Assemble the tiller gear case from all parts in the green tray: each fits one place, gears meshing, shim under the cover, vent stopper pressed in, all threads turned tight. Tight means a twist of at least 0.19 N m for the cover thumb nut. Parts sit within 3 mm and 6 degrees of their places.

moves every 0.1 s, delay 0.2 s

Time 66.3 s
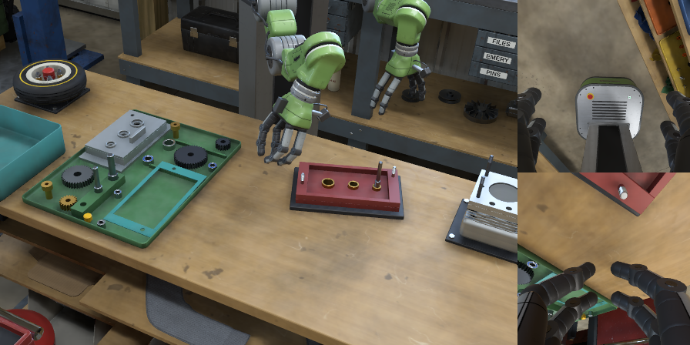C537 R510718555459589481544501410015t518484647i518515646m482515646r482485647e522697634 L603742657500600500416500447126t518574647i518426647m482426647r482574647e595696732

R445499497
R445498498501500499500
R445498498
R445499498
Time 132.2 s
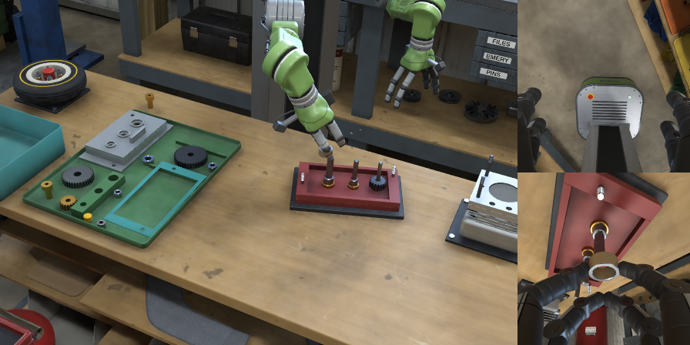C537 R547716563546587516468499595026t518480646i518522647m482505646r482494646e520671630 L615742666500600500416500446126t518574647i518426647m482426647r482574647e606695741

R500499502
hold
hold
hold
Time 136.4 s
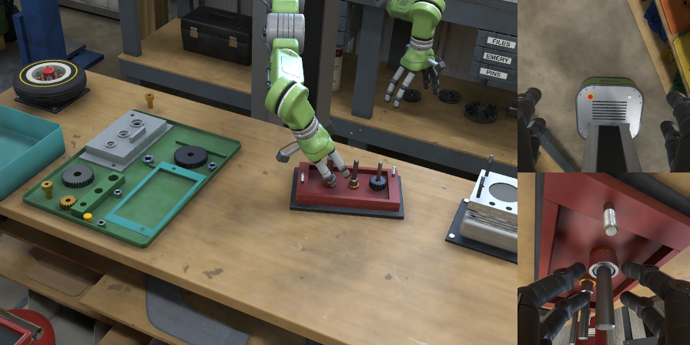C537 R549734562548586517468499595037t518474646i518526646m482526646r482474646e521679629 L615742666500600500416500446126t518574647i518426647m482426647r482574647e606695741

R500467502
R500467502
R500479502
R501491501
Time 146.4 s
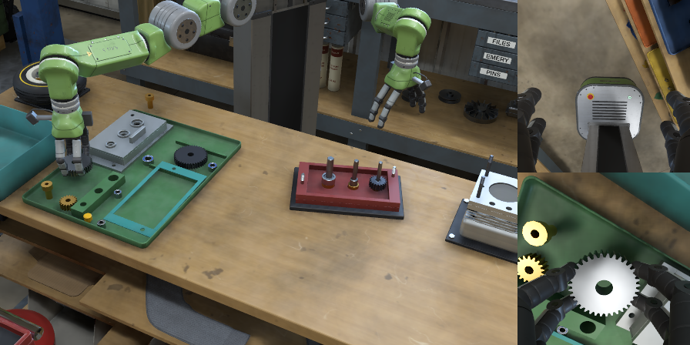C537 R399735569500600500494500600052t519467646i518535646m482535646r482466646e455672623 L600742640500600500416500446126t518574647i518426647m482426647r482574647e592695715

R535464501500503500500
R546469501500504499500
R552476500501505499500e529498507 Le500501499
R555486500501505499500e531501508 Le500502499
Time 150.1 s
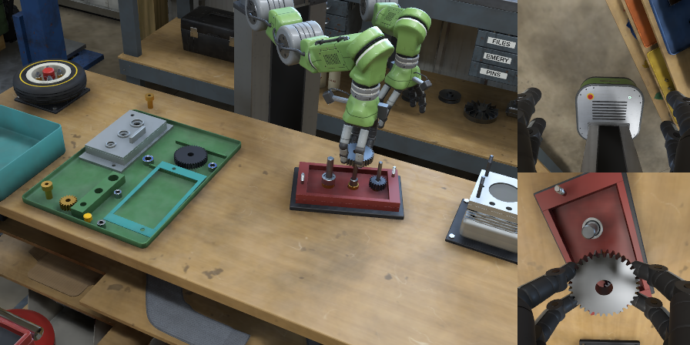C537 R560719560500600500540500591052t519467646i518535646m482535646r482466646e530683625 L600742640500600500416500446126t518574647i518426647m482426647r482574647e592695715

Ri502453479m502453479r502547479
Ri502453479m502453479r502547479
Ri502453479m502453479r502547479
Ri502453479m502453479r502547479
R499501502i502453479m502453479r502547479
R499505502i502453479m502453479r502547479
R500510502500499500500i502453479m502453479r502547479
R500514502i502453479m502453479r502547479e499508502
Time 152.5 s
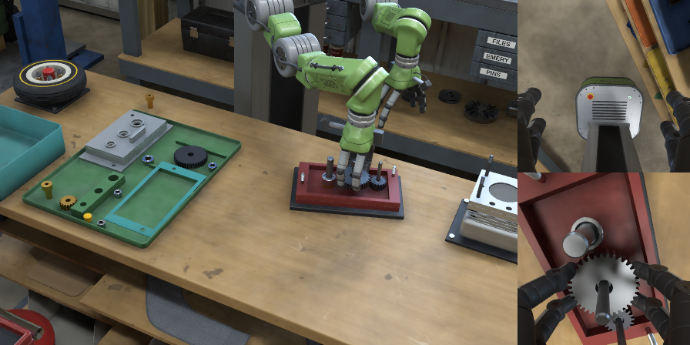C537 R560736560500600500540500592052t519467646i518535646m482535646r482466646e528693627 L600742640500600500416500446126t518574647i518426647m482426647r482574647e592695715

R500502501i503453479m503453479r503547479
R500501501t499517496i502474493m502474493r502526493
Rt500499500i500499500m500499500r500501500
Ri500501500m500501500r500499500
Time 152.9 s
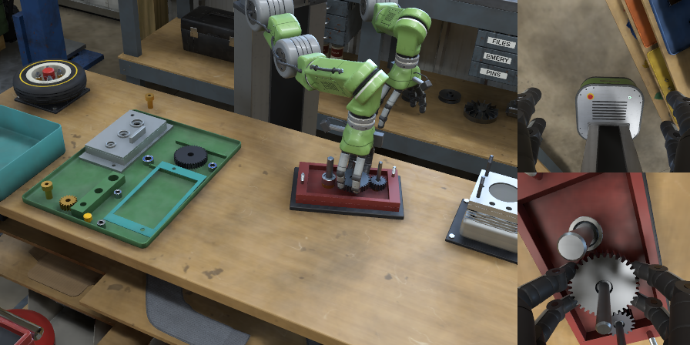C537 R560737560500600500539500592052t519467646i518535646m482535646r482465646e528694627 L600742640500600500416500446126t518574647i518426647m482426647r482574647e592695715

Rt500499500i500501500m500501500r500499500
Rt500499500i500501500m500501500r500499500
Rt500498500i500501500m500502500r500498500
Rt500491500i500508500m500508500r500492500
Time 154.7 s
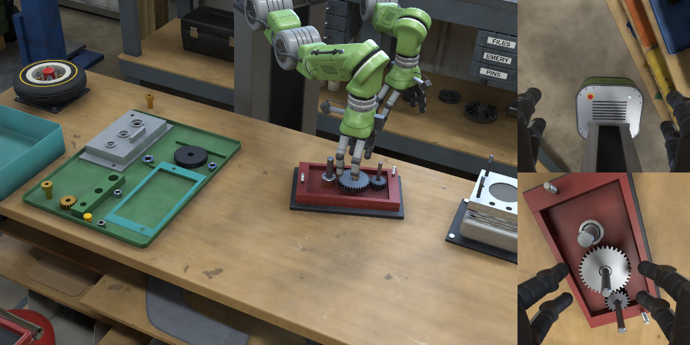C537 R559724559501600499543500590069t518458646i518543647m482543647r482458647e528687626 L600742640500600500416500446126t518574647i518426647m482426647r482574647e592695715

R470495488497518495500t500511500i500488500m500488500r500512500
R470498487496518496500t500511500i500488500m500488500r500512500
R468499485496518496500t500504500i500495500m500495500r500505500
R467499485495518496500t500508498i500487496m500487496r500513496
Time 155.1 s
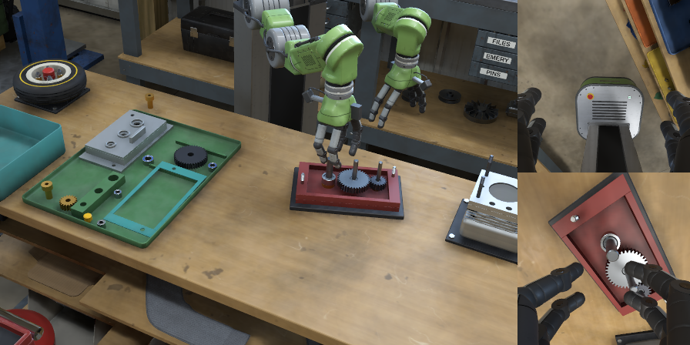C537 R548718555508599494563500577039t518473646i518528647m482528647r482472647e522687626 L600742640500600500416500446126t518574647i518426647m482426647r482574647e592695715

R465499484495518496500t500501500i500498500m500498500r500502500
R464499484495517496500t500504499i500494498m500494498r500506498
R462499483495517497500t500514495i500480492m500480492r500520492
R460499483494518497500t500500501i500499500m500499500r500501500
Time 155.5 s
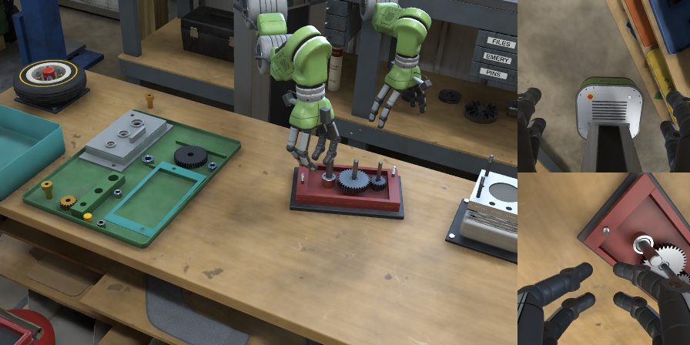C537 R534718548511598485581500558019t518482645i518517645m482517645r482483645e515692625 L600742640500600500416500446126t518574647i518426647m482426647r482574647e592695715

R458499483494518498500t500508497i500488496m500488496r500512496
R457499483494518498500t500493503i500511505m500510505r500489505
R455499483493518499500
R453499483493518499500r500490504
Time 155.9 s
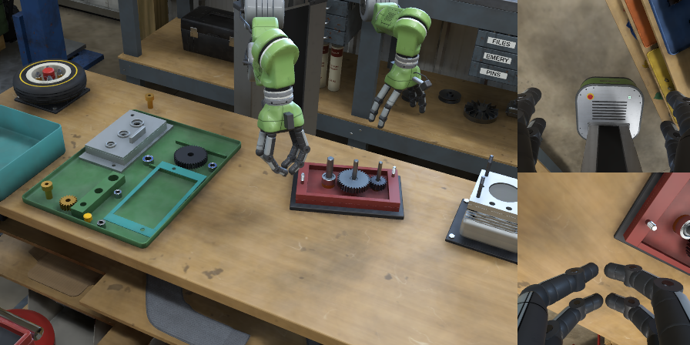C537 R517718541510596475593499536006t518487645i518509643m482509643r482491643e509696623 L600742640500600500416500446126t518574647i518426647m482426647r482574647e592695715

R452499484493518499500
R450499484493518500500
R449499486493518500500
R448499487493518500500
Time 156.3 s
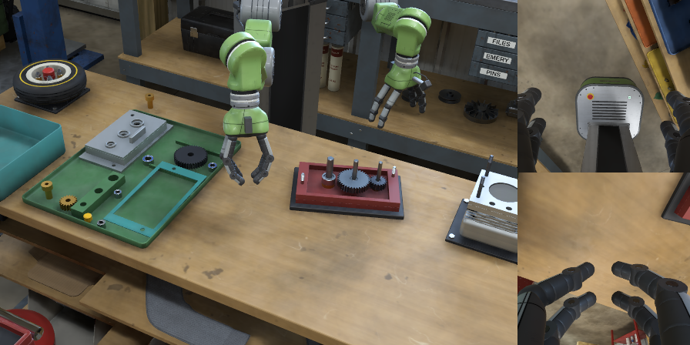C537 R499718534505594466599500514017t518483646i518516646m482516646r482483647e502698622 L600742640500600500416500446126t518574647i518426647m482426647r482574647e592695715

R447499488493517501500
R447499490494517502500
R447499492494517502500
R447499493494516502500
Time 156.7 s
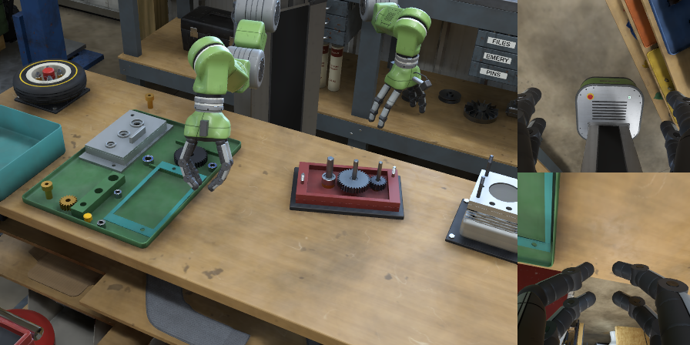C537 R475718528494590456599499485018t518483646i518517646m482517647r482483647e495699621 L600742640500600500416500446126t518574647i518426647m482426647r482574647e592695715

R447499494494516503500
R447499495494516503500
R447500497494516503500
R446502499495516503500
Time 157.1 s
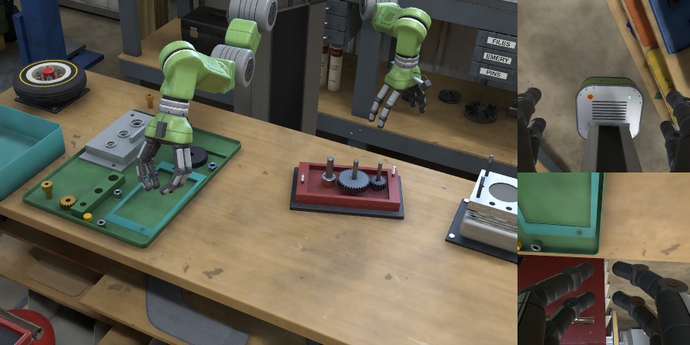C537 R451718525481586452593500462018t518483646i518517646m482517647r482483647e488697620 L600742640500600500416500446126t518574647i518426647m482426647r482574647e592695715

R447508501495516504500
R451515502495514504500
R466523502497510503500
R481526502498506502500
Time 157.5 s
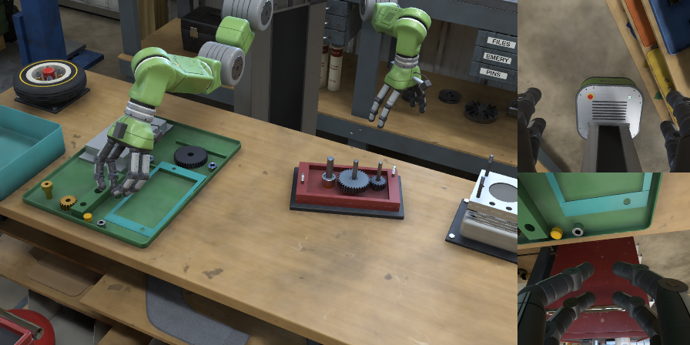C537 R428719524467581453581500442018t518483646i518517646m482517647r482483647e481695619 L600742640500600500416500446126t518574647i518426647m482426647r482574647e592695715

R493522502
R499516502
R501508502
hold
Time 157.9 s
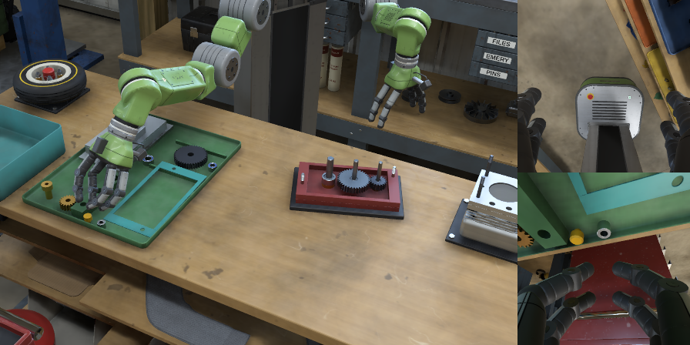C537 R418728525460579454575500434018t518483646i518517646m482517647r482483647e479697620 L600742640500600500416500446126t518574647i518426647m482426647r482574647e592695715

hold
hold
hold
R502505500
R503511500
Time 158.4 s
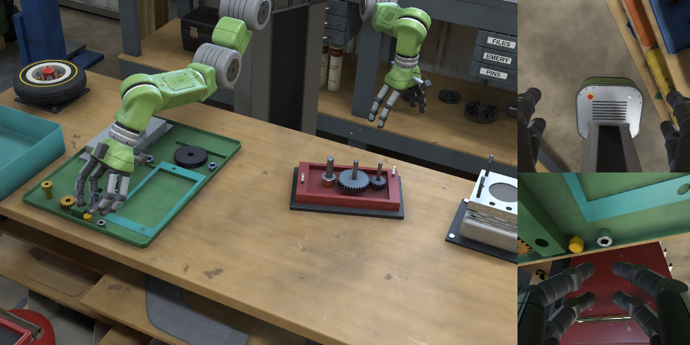C537 R418731525460579454575500434018t518483646i518517646m482517647r482483647e480697620 L600742640500600500416500446126t518574647i518426647m482426647r482574647e592695715

R504515500
R503514500
R502513501
R500510501
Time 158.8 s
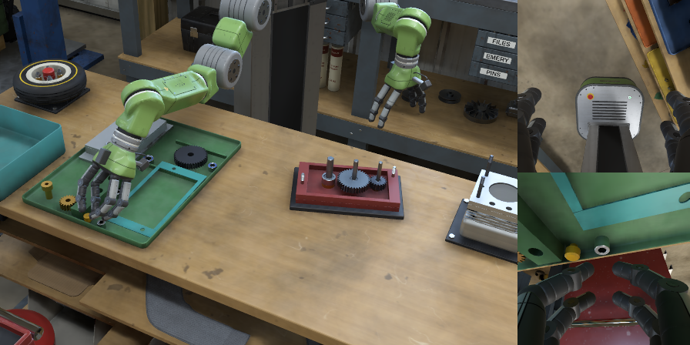C537 R419735524460579454575500434018t518483646i518517646m482517647r482483647e480698621 L600742640500600500416500446126t518574647i518426647m482426647r482574647e592695715

R500507501
R500505501
R501505502
hold
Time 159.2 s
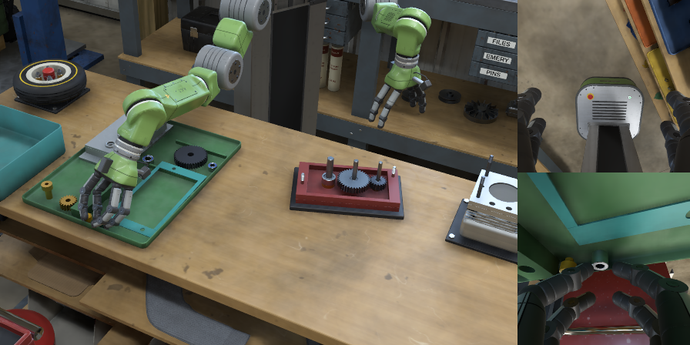C537 R419740524459579454575500434019t518482646i518517646m482517647r482483647e481699621 L600742640500600500416500446126t518574647i518426647m482426647r482574647e592695715

Ri500502501
Rt500502501i500498501m500497500r500503500
Rt500504500i500497501m500495500r500505500
Rt500505500i500496501m500495500r500506500
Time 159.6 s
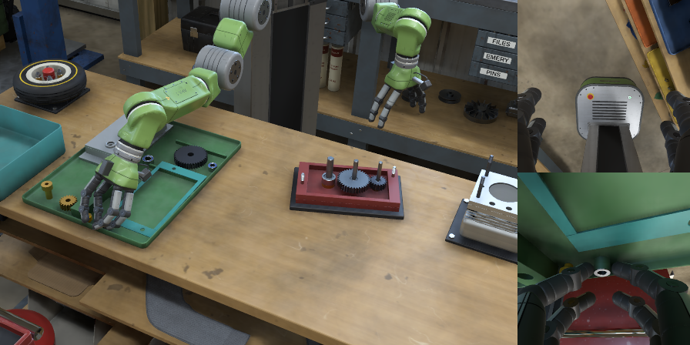C537 R419742524460579454575500434018t518482646i518516646m482517647r482483647e481699621 L600742640500600500416500446126t518574647i518426647m482426647r482574647e592695715

Rt500501500i500499500m500495500r500506500
Rm500495500r500506500
Ri500500499m500495500r500506500
Rm500495500r500506500
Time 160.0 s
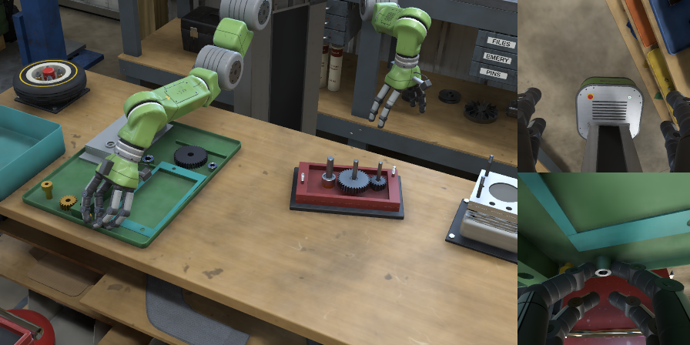C537 R420741524460579454575500434015t518485647i518515647m482512647r482488647e481699621 L600742640500600500416500446126t518574647i518426647m482426647r482574647e592695715

Rt500503499i500498499m500499499r500502499
Rt500506498i500493498m500495497r500505497
Rt500509497i500488496m500491495r500509495
hold
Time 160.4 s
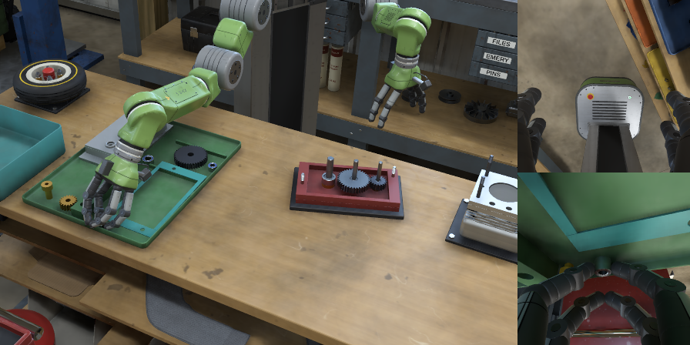C537 R419742524460579454575500434016t518484647i518516647m482508647r482494647e481699621 L600742640500600500416500446126t518574647i518426647m482426647r482574647e592695715

Rt500505498i500492498m500494498r500505498
Rt500504499i500495499m500497499r500503499
hold
Rt500504498
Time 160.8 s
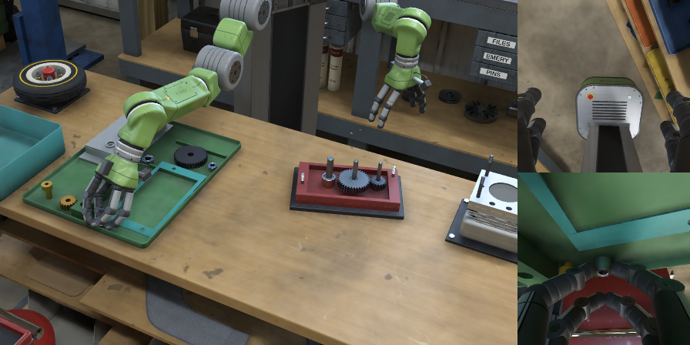C537 R419741524460579454575500434013t518486647i518514646m482507645r482495646e481699621 L600742640500600500416500446126t518574647i518426647m482426647r482574647e592695715

Rt500503499i500496499m500497499r500503499
Rt500501500i500498500m500499500r500501500
Rt500499500i500501500m500501500r500499500
Rt500499500i500502500m500501500r500499500
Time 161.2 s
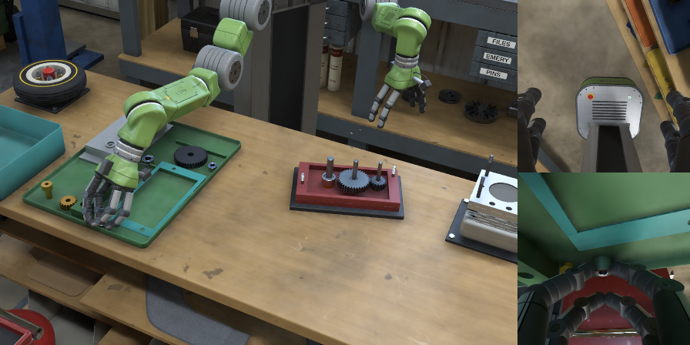C537 R419741524460579454575500434014t518485647i518515647m482507646r482494646e481699621 L600742640500600500416500446126t518574647i518426647m482426647r482574647e592695715

Rt500498500i500503500m500502500r500498500
Rt500498500i500504500m500503500r500497500
Rt500495499i500507500m500508500r500492500
Rt500497499i500509500m500509500r500489500
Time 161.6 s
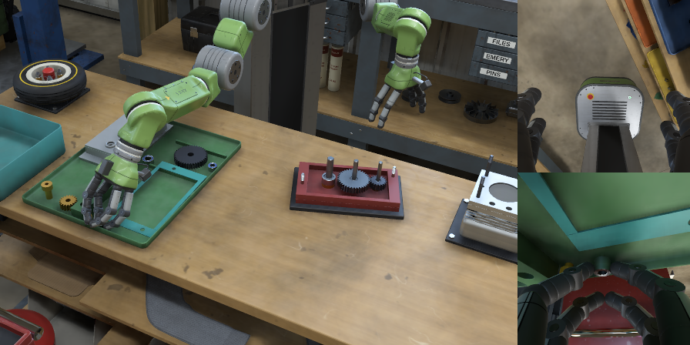C537 R419741524460579454575500434016t518483648i518515646m482509646r482493646e481699621 L600742640500600500416500446126t518574647i518426647m482426647r482574647e592695715

Rt500499499i500509501m500508500
Rt500501500i500508501
hold
Rt500501500i500506501
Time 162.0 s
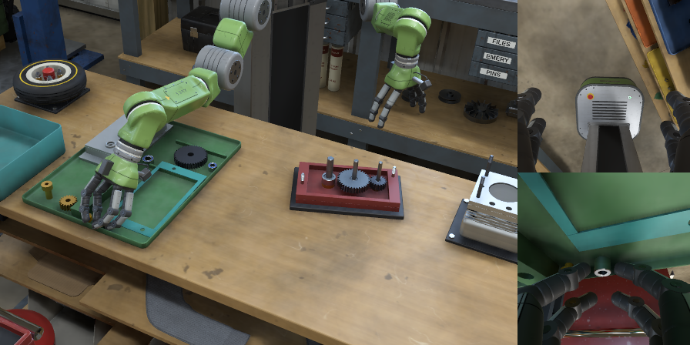C537 R419741524460579454575500434025t518479647i518520645m482517646r482483646e481699621 L600742640500600500416500446126t518574647i518426647m482426647r482574647e592695715

Ri500506502
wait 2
R500492500i500506502
R500485500
R499477499i500505502
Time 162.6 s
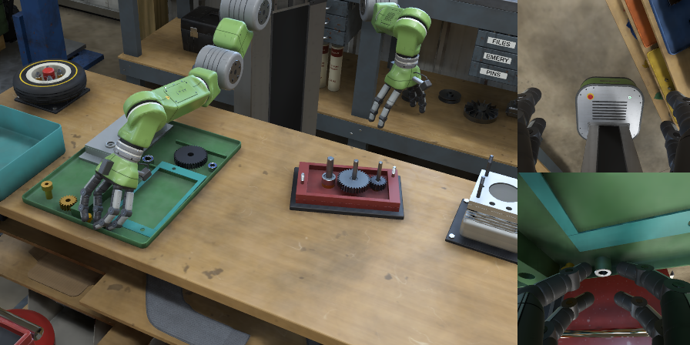C537 R419741525460579454575500434026t518480647i518522646m482519646r482481647e481699621 L600742640500600500416500446126t518574647i518426647m482426647r482574647e592695715

R499476501t500502500i500499500m500498500r500502500
R499480503i500493499
R499487503t500502500i500492499
R499492502i500493499
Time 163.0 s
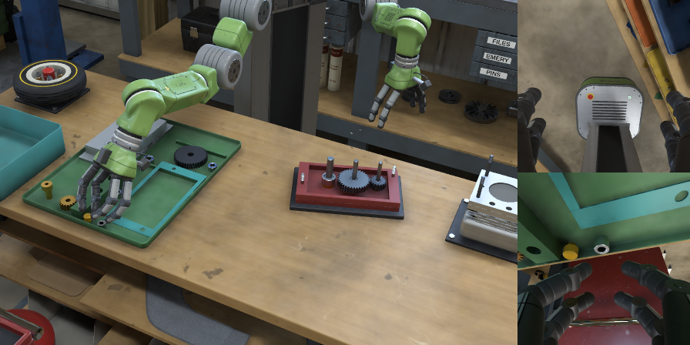C537 R419734524460579454575500434030t518481647i518526648m482519646r482481647e480698620 L600742640500600500416500446126t518574647i518426647m482426647r482574647e592695715

Rt500503499i500496498m500496499r500505498
Rt500501500i500498500m500500501r500499500
Rt500499500r500499500
R500500502m500502501
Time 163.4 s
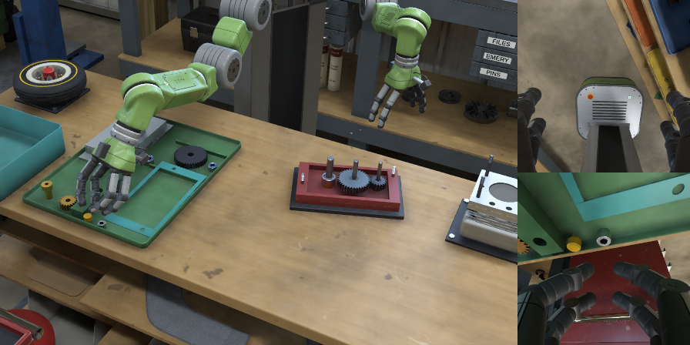C537 R419731524460579454575500434019t518483646i518518646m482517646r482484646e480697620 L600742640500600500416500446126t518574647i518426647m482426647r482574647e592695715

R500506501t500499500
R500512501
R501516500
R501516500
R501514501
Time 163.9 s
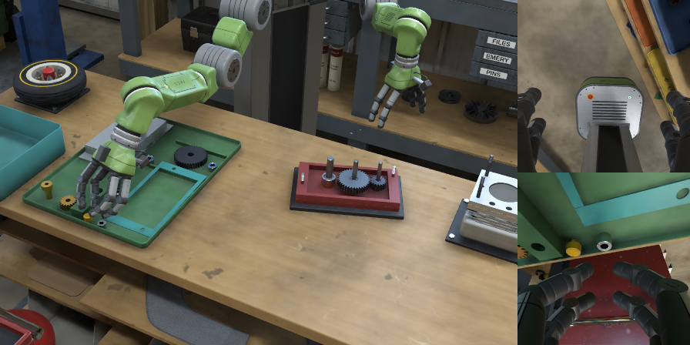C537 R419733524460579454575500434019t518482646i518518647m482517647r482483646e480698620 L600742640500600500416500446126t518574647i518426647m482426647r482574647e592695715

R501510502
R500507502
R500505501
R500505501
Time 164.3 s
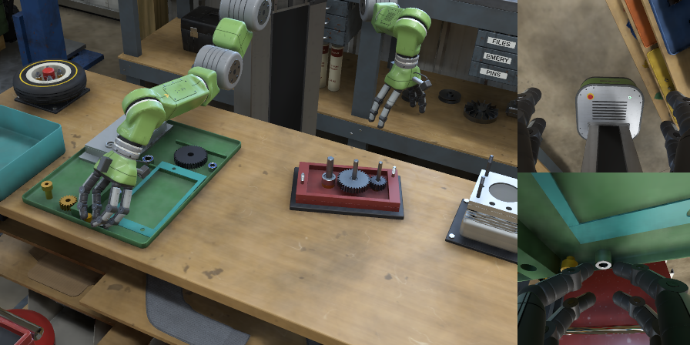C537 R419739524460579454575500434019t518482646i518518647m482517647r482483646e480699621 L600742640500600500416500446126t518574647i518426647m482426647r482574647e592695715

Ri500502501
hold
Rt500502500i500500501m500496499r500502500
Rt500504501i500497501m500494500r500504501
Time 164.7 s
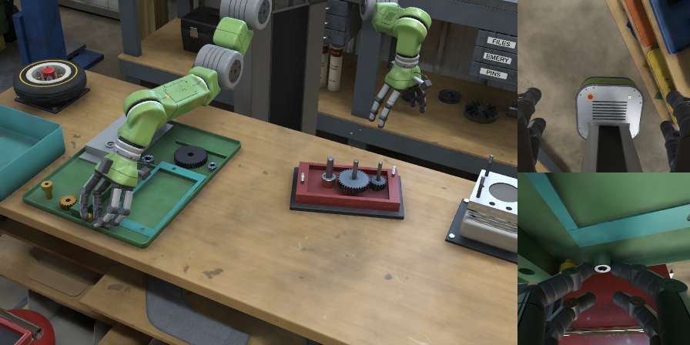C537 R419741524460579453575500434018t518482646i518516646m482517647r482483646e480699621 L600742640500600500416500446126t518574647i518426647m482426647r482574647e592695715

Rt500504501i500497501
Rt500499500i500501500m500495500r500505500
Rt500499499m500494500r500506500
Rm500494500r500506500
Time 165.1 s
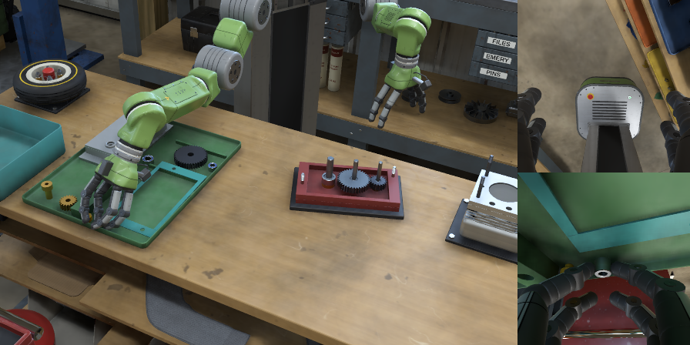C537 R419742524460579454575500434015t518484648i518515647m482513647r482486647e481699621 L600742640500600500416500446126t518574647i518426647m482426647r482574647e592695715

Rm500494500r500505500
Rm500498499
Rt500504498i500495498m500495497r500505497
Rt500508497i500490497m500491495r500510495
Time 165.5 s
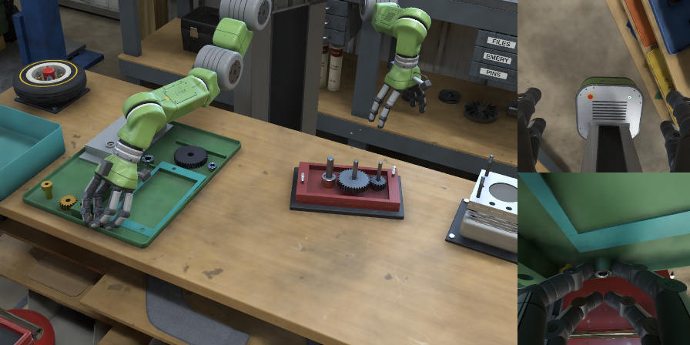C537 R419742524460579454575500434017t518483647i518516646m482507647r482492647e481699621 L600742640500600500416500446126t518574647i518426647m482426647r482574647e592695715

hold
Rt500504499i500495499m500495498r500505498
Rt500503499i500496499m500496498r500504498
Ri500497499r500503498
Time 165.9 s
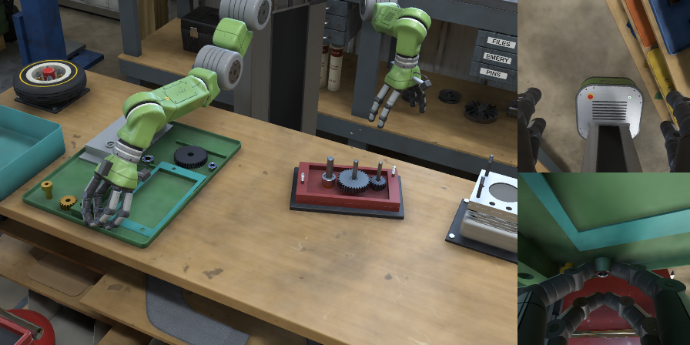C537 R419742524460579454575500434013t518485646i518514646m482505646r482494646e480699621 L600742640500600500416500446126t518574647i518426647m482426647r482574647e592695715

Rt500503499
Rt500502499i500498499m500497499r500503499
Rt500501500i500499500m500499500r500501500
Rt500499500i500501500m500501500r500500501
Rt500499500m500502500r500499500
Rt500498500i500503500m500502500r500498500
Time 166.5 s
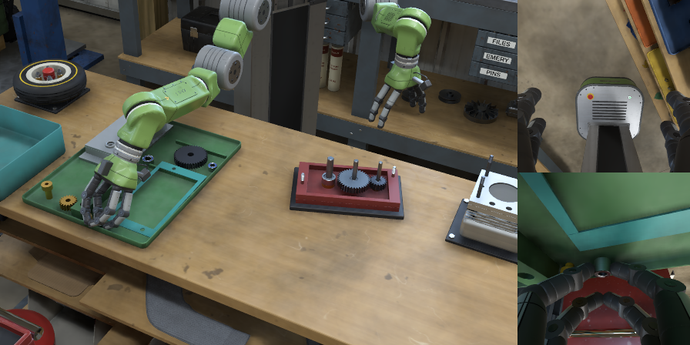C537 R419742524460579454575500434015t518484646i518514646m482506646r482492646e481699621 L600742640500600500416500446126t518574647i518426647m482426647r482574647e592695715

Rt500498500m500503500
Rt500496500i500506501m500504500r500496500
Rt500498500i500507501
Rt500500499i500507501
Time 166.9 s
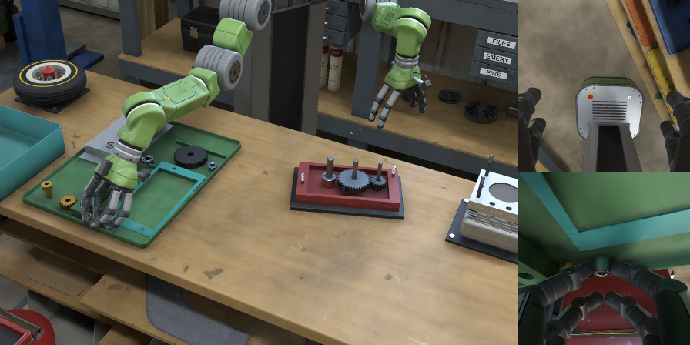C537 R419742524460579454575500434018t518481647i518515645m482508646r482491646e481699621 L600742640500600500416500446126t518574647i518426647m482426647r482574647e592695715

Rt500503500i500507501
Rt500502500
Ri500506502
hold
Ri500506502
